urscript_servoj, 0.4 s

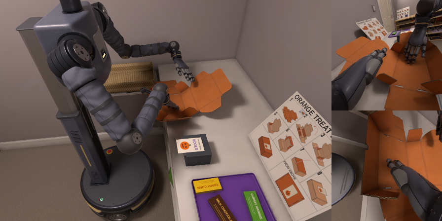R joints 31 28 -68 108 36 -73 6, 366 -34 821, -12 -26 -96, 45 85 -29, 30, tips 55 104 75, 26 143 97, 4 153 102, -18 145 97, -39 123 85. L joints 13 31 -8 86 86 -80 -46, 471 210 891, -21 -42 -88, -58 78 -24, 29, tips 56 -104 74, 27 -143 97, 4 -153 102, -18 -145 97, -39 -120 89. Torso joints 786. Base. Camera 344 -847 1602, 3 74 -67, 100 -7 -3
servoj([0.5422, 0.4881, -1.1954, 1.8919, 0.6314, -1.2819, 0.1076]) # right
rq_move(176) # right
set_thumb([0.055, 0.104, 0.075]) # right
set_index([0.026, 0.143, 0.097]) # right
set_middle([0.004, 0.153, 0.102]) # right
set_ring([-0.018, 0.145, 0.097]) # right
set_little([-0.039, 0.123, 0.085]) # right
servoj([0.2311, 0.5466, -0.1312, 1.5064, 1.4970, -1.3891, -0.7967]) # left
rq_move(177) # left
set_thumb([0.056, -0.104, 0.074]) # left
set_index([0.027, -0.143, 0.097]) # left
set_middle([0.004, -0.153, 0.102]) # left
set_ring([-0.018, -0.145, 0.097]) # left
set_little([-0.039, -0.120, 0.089]) # left
set_torso([0.786])
set_base([0.000, 0.000, 0.0000])

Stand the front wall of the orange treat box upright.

servoj([0.5557, 0.4662, -1.2086, 1.8535, 0.6497, -1.3285, 0.1046]) # right
rq_move(215) # right
set_middle([0.005, 0.141, 0.114]) # right
servoj([0.2256, 0.4854, -0.0884, 1.3010, 1.6802, -1.4805, -0.8955]) # left
set_middle([0.005, -0.153, 0.102]) # left
set_little([-0.040, -0.122, 0.086]) # left
